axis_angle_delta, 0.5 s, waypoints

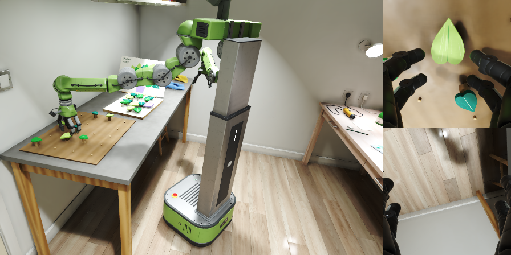R 410 -429 136, 0 0 -100, 97 24 0, 126, tips 18 -74 147, 18 74 147, -18 74 147, -18 -74 147. L 460 666 57, 0 0 -100, 99 15 0, 54, tips 18 35 146, 18 -35 146, -18 -35 146, -18 35 146. Base. Camera -708 1168 714, 53 -72 -45, -77 -63 10

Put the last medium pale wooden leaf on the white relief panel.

right position: 0.0 0.0 0.0
left position: 0.1 0.0 -1.7; rotation: 0.50 -0.86 -0.08 0.1; gripper: 4.1; thumb: 0.0 -0.7 0.0; index: 0.0 0.7 0.0; middle: 0.0 0.7 0.0; ring: 0.0 -0.5 0.0
base: 0.0 0.0 0.0
